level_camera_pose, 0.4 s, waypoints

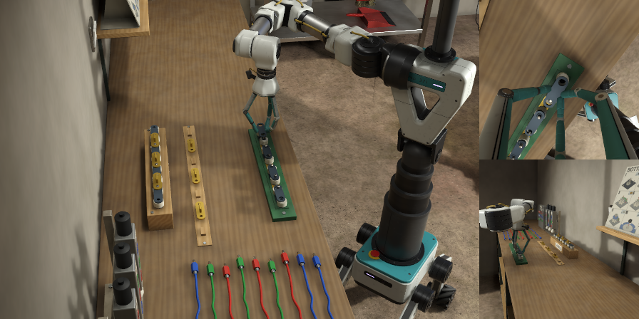R 82 1124 1617, 0 100 0, 99 0 16, 15, tips 0 -24 199, 5 7 197, -6 7 197. Base. Camera 1185, 0 61 79, 100 0 0
R520781654500600500599500516015t500500500i500500500m500500500 B500500500

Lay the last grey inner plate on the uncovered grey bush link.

R521783654500600500599500517000t500515495i495488496m505489497
